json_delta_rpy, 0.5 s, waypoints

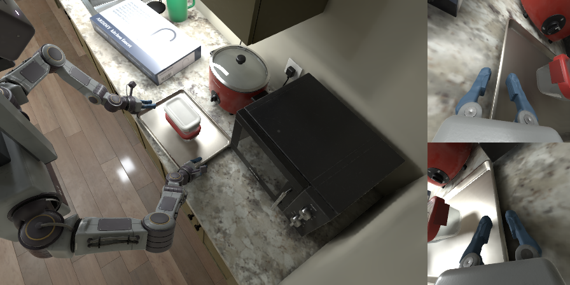R 532 -135 931, 82 26 -51, 8 -94 -34, 23. L 499 250 931, 85 -11 -51, 8 -94 33, 26. Base. Camera 277 -532 1946, 30 39 -87, 83 -56 4

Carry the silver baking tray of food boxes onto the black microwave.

{"right": {"position": {"x": 0.2, "y": 0.8, "z": -2.6}, "rotation": {"roll": 0.0, "pitch": 0.3, "yaw": 0.3}, "grip": 0.00}, "left": {"position": {"x": 0.2, "y": -1.7, "z": -3.9}, "rotation": {"roll": 0.0, "pitch": 0.2, "yaw": -0.2}, "grip": 0.00}, "base": {"forward": 0.2, "left": -0.1, "turn_left": 0.0}}
